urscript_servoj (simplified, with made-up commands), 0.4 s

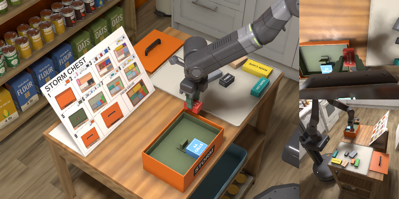R joints -33 35 90 -1 55 31, 491 205 157, 1 0 -100, 4 -100 0, 35. Torso joints 506. Camera -40 1092 1215, 44 -54 -71, -80 -60 -4
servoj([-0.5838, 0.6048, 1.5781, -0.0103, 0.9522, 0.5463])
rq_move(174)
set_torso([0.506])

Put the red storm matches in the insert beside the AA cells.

servoj([-0.7837, 0.5453, 1.6921, -0.0069, 0.9019, 0.7798])
rq_move(188)
